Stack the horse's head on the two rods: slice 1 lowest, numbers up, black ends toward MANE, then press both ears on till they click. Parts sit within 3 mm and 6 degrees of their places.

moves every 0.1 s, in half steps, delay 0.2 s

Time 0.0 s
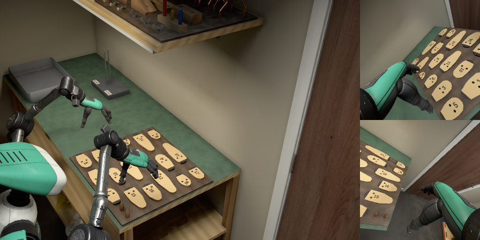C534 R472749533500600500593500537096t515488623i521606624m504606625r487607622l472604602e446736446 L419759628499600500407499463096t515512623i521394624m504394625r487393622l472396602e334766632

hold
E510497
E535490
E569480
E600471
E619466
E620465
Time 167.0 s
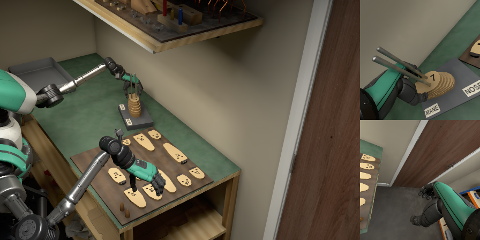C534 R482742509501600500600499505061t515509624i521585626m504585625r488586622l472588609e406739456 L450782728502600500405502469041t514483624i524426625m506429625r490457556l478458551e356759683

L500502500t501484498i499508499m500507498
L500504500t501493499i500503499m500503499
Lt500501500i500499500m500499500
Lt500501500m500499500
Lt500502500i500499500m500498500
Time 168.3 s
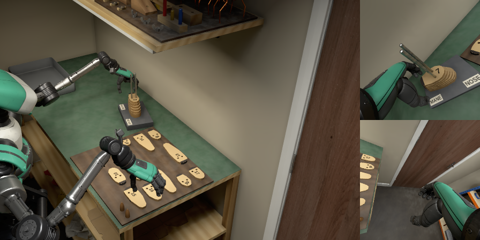C534 R482742509501600500600499505061t515509624i521585626m504585625r488586622l472588609e406739456 L440774730502600501406502465065t515493624i524414625m506414625r490458561l479461555e350758686

L455496416499492501500r500500502e429506503
L491506400499492501500e469514496
L518512397497492500500l500500501
L543518403497492500500
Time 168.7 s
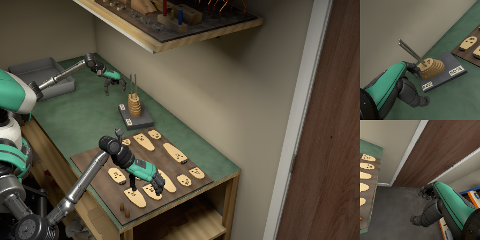C534 R482742509501600500600499505061t515509624i521585626m504585625r488586622l472588609e406739456 L427772717502600502409503459066t515494624i524414625m506413625r490460565l479461559e330758688

L557522414499492501500
L572528425499492501500
L582530434500492500500
L588532445499492499500
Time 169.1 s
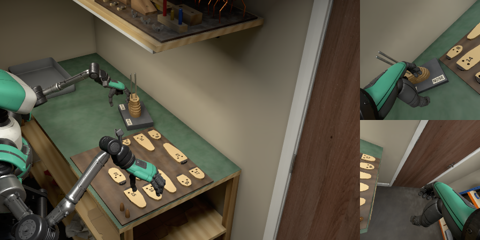C534 R482742509501600500600499505061t515509624i521585626m504585625r488586622l472588609e406739456 L437776698502600501411502454066t515494624i524414625m506413625r490460566l478461560e335763686

L593532452499492499500
L595534459500492500500
L595536462501492499500
L591540466501492499500
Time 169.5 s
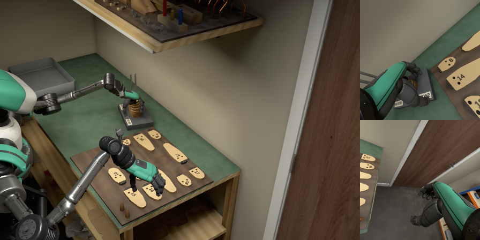C534 R482742509501600500600499505061t515509624i521585626m504585625r488586622l472588609e406739456 L456783687501600500414501449066t515494624i524414625m506413625r490460566l478461560e353768680

L584542471501494499500
L564538480501496499500
L543534488500496497500
L525528496
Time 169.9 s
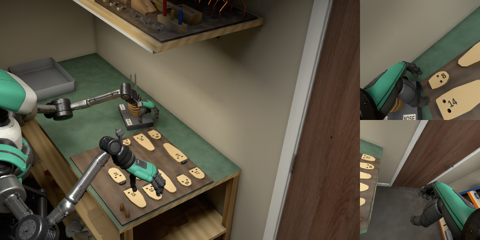C534 R482742509501600500600499505061t515509624i521585626m504585625r488586622l472588609e406739456 L474791680501600501417501445066t515494624i524414625m506413625r490460566l478461560e370769670

L511522500
L503512500500498500500
hold
hold
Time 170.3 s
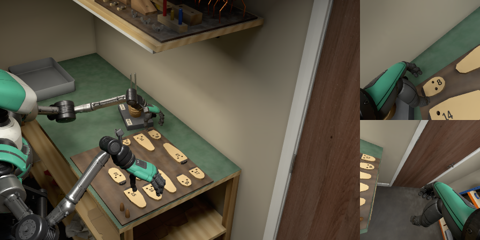C534 R482742509501600500600499505061t515509624i521585626m504585625r488586622l472588609e406739456 L479796679502600501418502443066t515494624i524414625m506413625r490460566l478461560e375769665

hold
hold
L497512497t500495500i500505500m500505500
L494524492
L495530493t500495500i500505500m500505500
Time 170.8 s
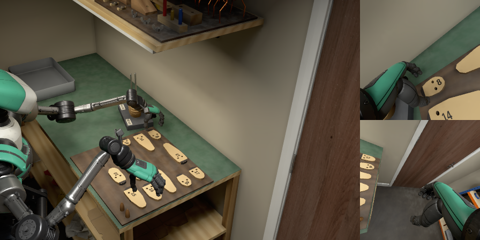C534 R482742509501600500600499505061t515509624i521585626m504585625r488586622l472588609e406739456 L479797679502600501418502443066t515494624i524414625m506413625r490460566l478461560e375769665

L497526497t500496500i500505500m500505500
L499526499t500496500i500505500m500505500
L500522500t500496500i500505500m500505500
L500516500t500496500i500505500m500505500
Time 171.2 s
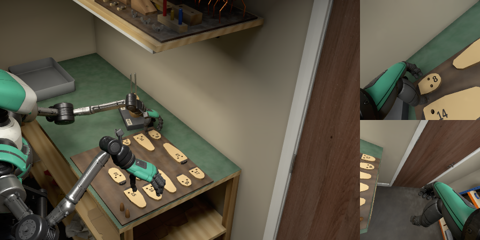C534 R482742509501600500600499505061t515509624i521585626m504585625r488586622l472588609e406739456 L478803678501600501418502443053t515488624i524421625m506420626r490460566l478461560e374772665

L500510500t500496500i500505500m500505500
Lt500496500i500505500m500505500
Lt500501500i499500500m500505500
Lt500501500m500505500
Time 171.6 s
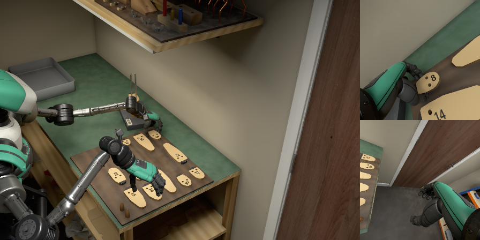C534 R482742509501600500600499505061t515509624i521585626m504585625r488586622l472588609e406739456 L479805678502600501418502443044t515484625i524426626m506426625r490460566l478461560e373773664

Li500499500m500505500
Lt500492499i500504499m500502499l501500499
L499498499t501485498i500508499m500504498r500500497l501500497
L499480499t501479496i499509498m500506497
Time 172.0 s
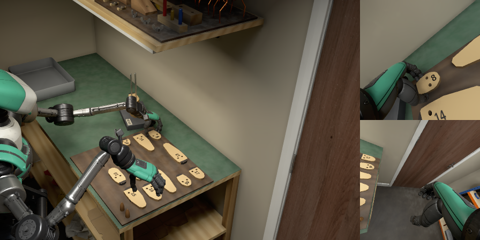C534 R482742509501600500600499505061t515509624i521585626m504585625r488586622l472588609e406739456 L479805678502600501418502443042t515485625i524426626m506431626r490460566l478461560e373773664

L500458500t501482497r500500497l501500497
L500446500t501482496i499511498m500508497r500500497l501500497
L500450500t502482497
L499470501m500508498r500500497l500500498
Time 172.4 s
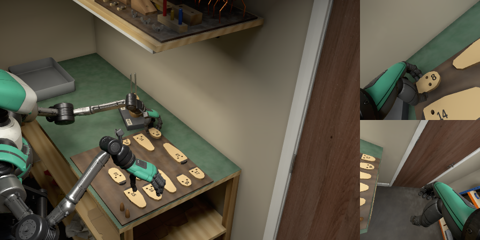C534 R482742509501600500600499505061t515509624i521585626m504585625r488586622l472588609e406739456 L479800678502600501418502443039t515482624i524427625m506431625r491460562l479461556e374772664

Li499510498r499500497l500500498
L500498500
hold
Lr500499498l500499499
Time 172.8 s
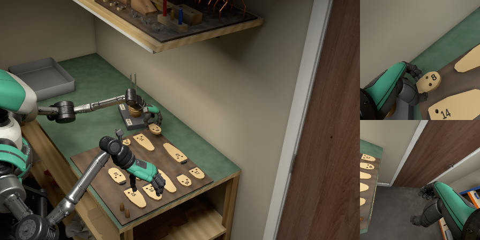C534 R482742509501600500600499505061t515509624i521585626m504585625r488586622l472588609e406739456 L478795678502600501418502443038t515482624i524427625m506431625r490460559l479461553e375770665

hold
L494490503
L483474509500502500500r500498499l500499499
L467454518500504500500
L447438528500508500500e464486543
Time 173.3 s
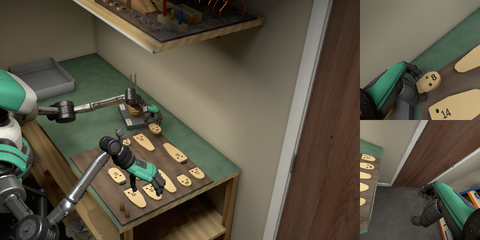C534 R482742509501600500600499505061t515509624i521585626m504585625r488586622l472588609e406739456 L478794678502600501418502443038t515482624i524427625m506431625r490459557l479460552e375769665

L435428535500510500500
L428426540500510500500
L425426540499510501500
L427426541499508501500
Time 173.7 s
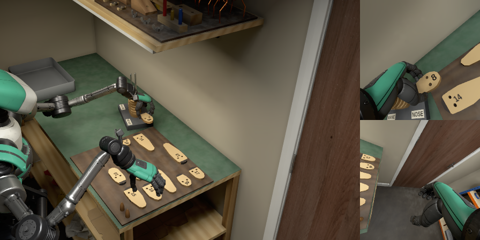C534 R482742509501600500600499505061t515509624i521585626m504585625r488586622l472588609e406739456 L467781684502600501415503448038t515482624i524427625m506431625r490458556l478459551e368767673

L428426543499508501500
L428428546499510501500
L433428550499510501500
L436428555500510500500
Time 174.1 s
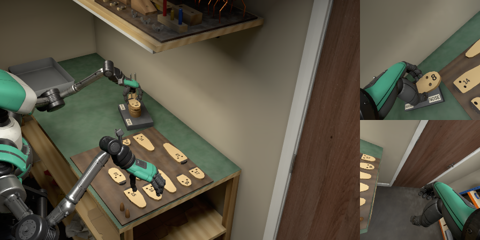C534 R482742509501600500600499505061t515509624i521585626m504585625r488586622l472588609e406739456 L452766692502600501412502453038t515482624i524427625m506431625r490458556l478459551e358763681

L443428562500510500500
L451432571499510501500
L461436578499508501500
L471442582500508500500
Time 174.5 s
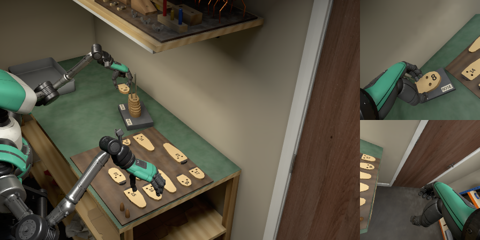C534 R482742509501600500600499505061t515509624i521585626m504585625r488586622l472588609e406739456 L439751704502600501408502460038t515482624i524427625m506431625r490458556l478459551e350757686

L481454574501508501500
L487468559501506501500
L492484541500504500500
L497496527
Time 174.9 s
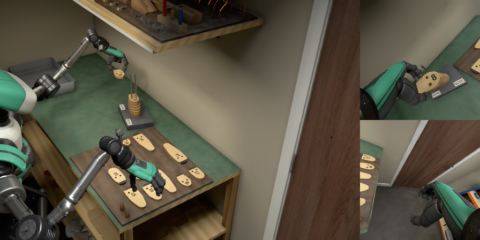C534 R482742510501600500600499505061t515509624i521585626m504585625r488586622l472588609e406739456 L433740720501600500406501466038t515482624i524427625m506431625r490458556l478459551e352748688

L498502514
L500504506503500500500
hold
Lt503482497r499499499l500499500
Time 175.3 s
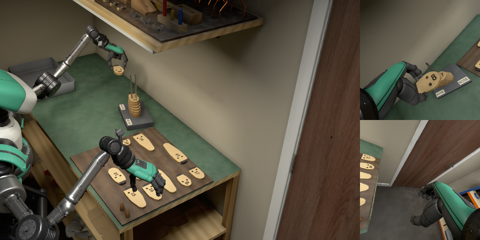C534 R482742509501600500600499505061t515509624i521585626m504585625r488586622l472588609e406739456 L432739725502600500406501467038t515482624i524427625m506431625r490458556l478459551e353745688

L499498499
hold
hold
hold
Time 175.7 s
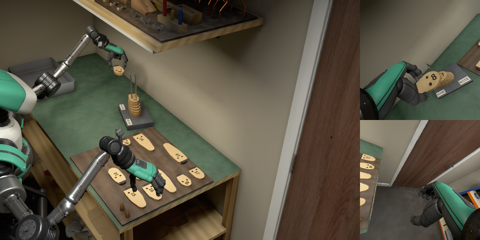C534 R482742509501600500600499505061t515509624i521585626m504585625r488586622l472588609e406739456 L432739725502600501406502467038t516483624i524427625m506432625r490457556l478458551e353745688

L517500502500502500500
L537502504
L554502506500504500500
L561502507501504501500
L561502507503504500500
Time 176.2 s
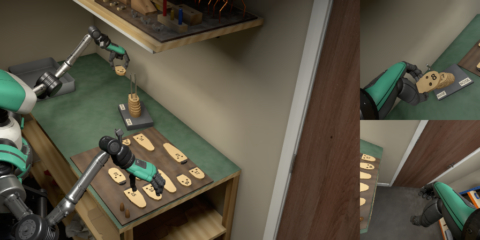C534 R482742509501600500600499505061t515509624i521585626m504585625r488586622l472588609e406739456 L436740726502600501405502468038t516483624i524427625m506432625r489457556l478458551e356744687

L554502506503504500500
L534506504
L517512502
L503518503
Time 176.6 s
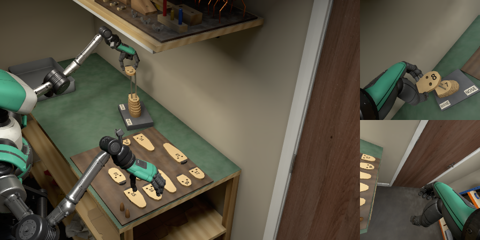C534 R482742509501600500600499505061t515509624i521585626m504585625r488586622l472588609e406739456 L448740728501600501404501471038t516483624i524427625m506432625r489457556l478458551e366738682

L499516501t501481496m500507498
L499510501
hold
hold
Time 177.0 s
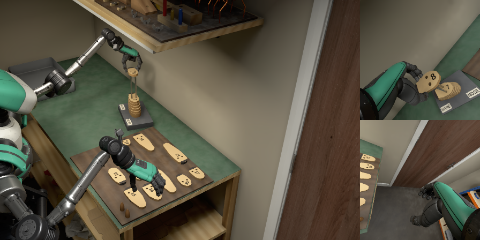C534 R482742510501600500600499505061t515509624i521585626m504585625r488586622l472588609e406739456 L450743728501600502404502471038t516482624i524427625m506431625r489457556l478458551e367739682

hold
L499498499
hold
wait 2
L500510500
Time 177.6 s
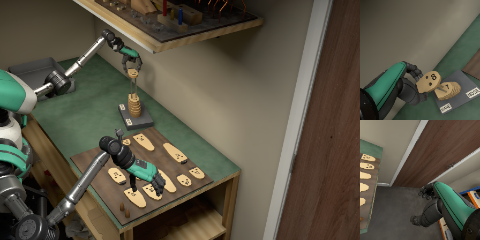C534 R482742509501600500600499505061t515509624i521585626m504585625r488586622l472588609e406739456 L450744728501600502404502471038t516482624i524427625m507431625r489457556l478458551e367739682

L500528500
L500552500
L500576500
L500590500
L500594500
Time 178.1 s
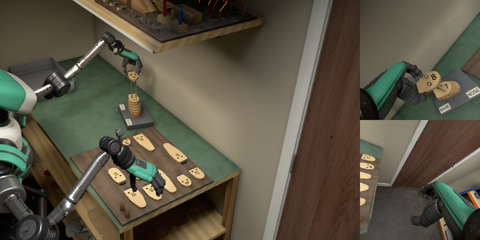C534 R482742509501600500600499505061t515509624i521585626m504585625r488586622l472588609e406739456 L450750728501600502404502471038t516482624i524427625m507431625r489457556l478458551e365743682

L500586500
L500574500
L500558500500502500500
L500544500
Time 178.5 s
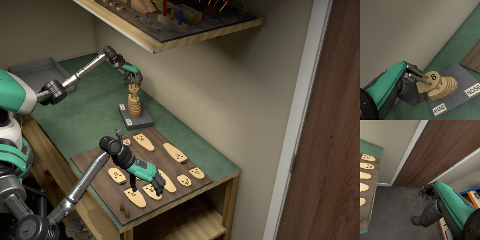C534 R482742509501600500600499505061t515509624i521585626m504585625r488586622l472588609e406739456 L450769728501600502404502471038t516482624i524427625m507431625r489457556l478458551e360754683

L500528500
hold
hold
L500502500t500486498i499507499m500506498
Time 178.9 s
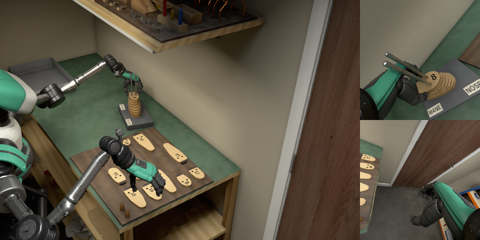C534 R482742509501600500600499505061t515509624i521585626m504585625r488586622l472588609e406739456 L450779728501600501404501472038t516482624i524427625m507431625r489457556l478458551e358758682

Lt500495500i500503500m500502500
Lt500501500i500499500m500499500
Lt500501500i500499500
Lt500501500i500498500m500498500
L499496501t500502500i500498500m500497500
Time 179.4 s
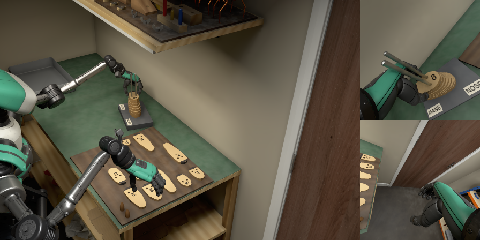C534 R482742509501600500600499505061t515509624i521585626m504585625r488586622l472588609e406739456 L450779728501600502404502472040t515484625i524427626m507431626r489457556l478458551e358758682

L496478504t500505500i500495500m500493500r500501501l500501501
L495452512500498500500t500509500i500490500m500486500r500501502l500500503
L493422513500496500500i500490500m500487500r500502506l500501504
L493402510500494500500t500504500r500501504l501502506
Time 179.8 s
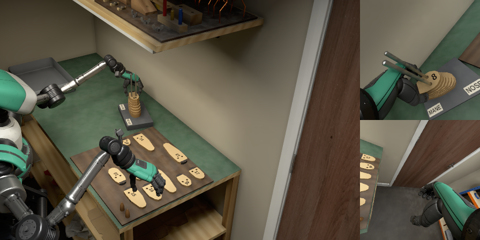C534 R482742509501600500600499505061t515509624i521585626m504585625r488586622l472588609e406739456 L450778728501600501404501472047t515486625i524423626m507426626r489457556l478458551e358758683

L494390503500494500500i499498500r500501507
L500388494500494500500l501500502
L508392477500494500500r500501503l501500502
L515402460500494500500r500500502
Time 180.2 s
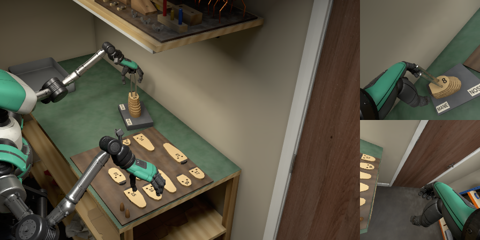C534 R482742509501600500600499505061t515509624i521585626m504585625r488586622l472588609e406739456 L449759731501600501405501468065t515493625i524414626m507414626r490459562l478460557e362748683

L525428434500494500500
L536458414500494500500t500499500
L544490402500494500500
L545510400
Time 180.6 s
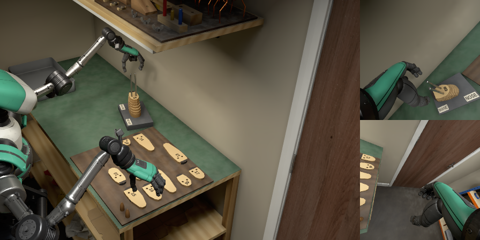C534 R482742509501600500600499505061t515509624i521585626m504585625r488586622l472588609e406739456 L452739723501600501407502464065t515494625i523414626m507414626r490460566l479461559e369739681

L542526401499496499500
L542536401499494499500e518532481
L543542403500494500500
L540546406500494500500
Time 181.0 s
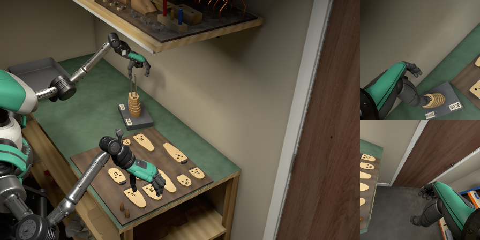C534 R482742509501600500600499505061t515509624i521585626m504585625r488586622l472588609e406739456 L461740702501600502408502461064t515493625i523414626m507414626r490460566l479461559e374744677

L540550406497494500500
L540552409497494500500
L540554409500494500500
L539556411500494500500
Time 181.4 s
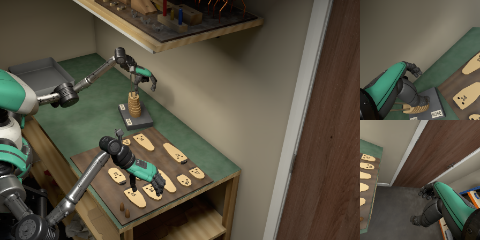C534 R482742509501600500600499505061t515509624i521585626m504585625r488586622l472588609e406739456 L470750682501600501410502456064t515493625i523414626m507414626r490460566l479461559e379751671

L537558409500494500500
L536556411500494500500
L537558412500494500500
L537558412499494499500
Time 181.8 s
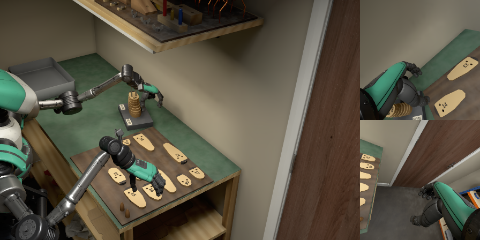C534 R482742509501600500600499505061t515509624i521585626m504585625r488586622l472588609e406739456 L479761664501600501412502452064t515493625i523414626m507414626r490460566l479461559e384757663

L537560412499494499500e523514454
L534562412500494500500
L536562414500494500500
L535562415
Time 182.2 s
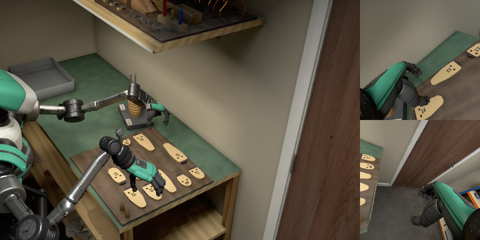C534 R482742509501600500600499505061t515509624i521585626m504585625r488586622l472588609e406739456 L487774645501600501414501448064t515493625i523414626m507414626r490460566l479461559e390760653

L533564419499496499500
L529564427500494497500
L522554447501494499500
L513540468
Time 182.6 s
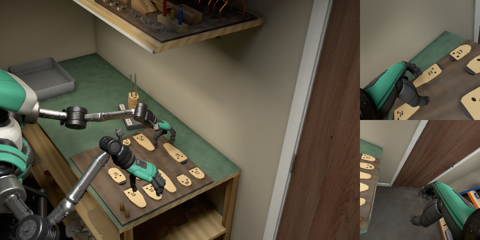C534 R482742509501600500600499505061t515509624i521585626m504585625r488586622l472588609e407739456 L494787628501600500416501445064t515493625i523414626m507414626r490460566l479460559e395762640

L505522488
L500508497
hold
hold
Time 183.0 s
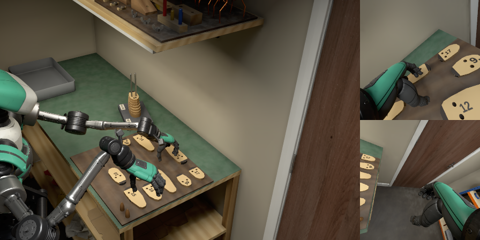C534 R482742509501600500600499505061t515509624i521585626m504585625r488586622l472588609e407739456 L498796620501600501418502443064t515493625i523414626m507414626r490460566l479461559e397762633

B500499501
B503491501
B508477500
B513462500
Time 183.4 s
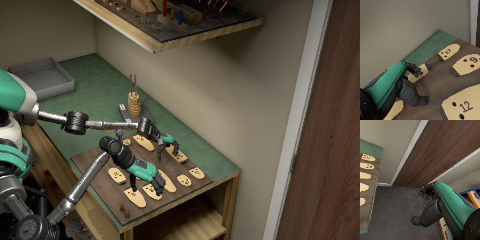C534 R482742510501600500600499505061t515509624i521585626m504585625r488586622l472588609e407739456 L498796620502600501418502443064t515493625i523414626m507414626r490460566l479461559e396763633

B517453500
B518450500
B516455499
B511467500
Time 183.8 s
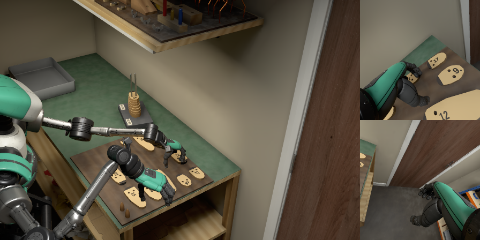C534 R492742495501600500600499505061t515509624i521585626m504585625r488586622l472588609e415739445 L507796606502600501418502443064t515493625i523414626m507414626r490460566l479460559e404763621

B505483500
hold
hold
hold
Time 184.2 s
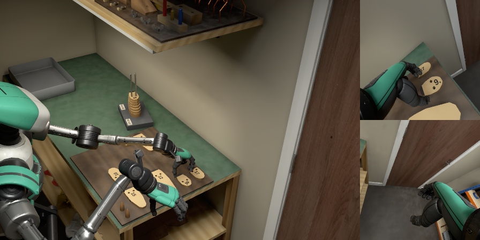C534 R500742484500600501600500505061t515509624i521585626m504585625r488586622l472588609e423739432 L515797594501600502418502443064t515493625i523414626m507414626r490460566l479460559e413763608

hold
hold
hold
hold
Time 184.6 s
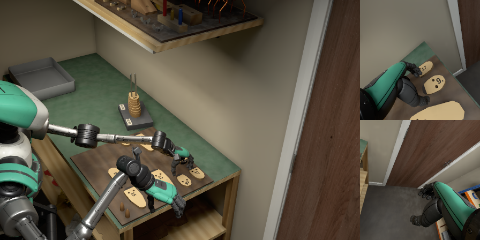C534 R498742485501600500600499505061t515509624i521585626m504585625r488586622l472588609e423739432 L514796596501600501418502443064t515493625i523414626m507414626r490460566l479460559e413763609

hold
hold
hold
hold
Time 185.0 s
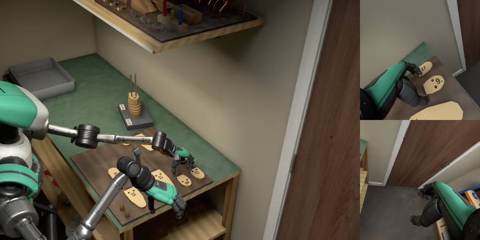C534 R498742485501600500600499505061t515509624i521585626m504585625r488586622l472588609e423739432 L514796595501600501418502443064t515493625i523414626m507414626r490460566l479461559e413763609

hold
hold
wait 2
L500516497t500497500i500502500m500504500
L498534493t500496500i500504500m500505500
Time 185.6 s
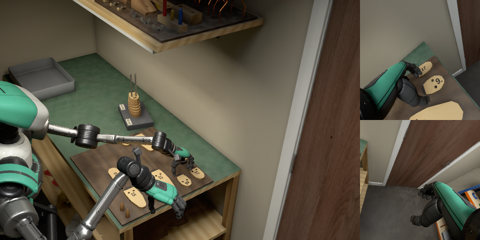C534 R498742485501600500600499505061t515509624i521585626m504585625r488586622l472588609e423739432 L514796595501600501418502443064t515493625i523414626m507414626r490460566l479460559e413763609

L498540493t500496500m500505500
L501530496t500496500i500504500m500505500
L500522500t500496500i500505500m500506500
L500514500t500496500i500505500m500506500
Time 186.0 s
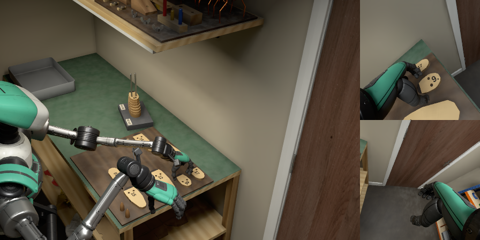C534 R498742485501600500600499505061t515509624i521585626m504585625r488586622l472588609e423739432 L514803594501600501418502443056t515489625i523418626m507419626r490460566l479461559e412765608

L500508500t500496500i500505500m500506500
Lt500496500i500505500m500506500
Lt500496500i500505500m500506500
Lt500495500i500506500m500506500
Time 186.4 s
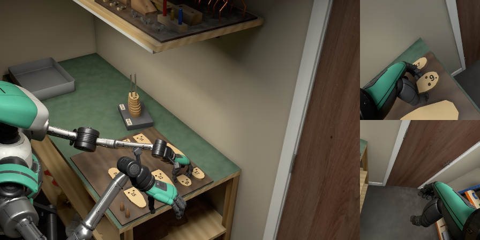C534 R498742485501600500600499505061t515509624i521585626m504585625r488586622l472588609e423739432 L514805594501600501418502443045t515485625i523424626m507426626r490460566l479460559e412766607

L500500500t500499500i500501500m500506500
Lt500493499i500503499m500503499r500500499
Lt501486498i500506499m499505498r500500497l500500498
L500496500t501480496i499508498m499507496
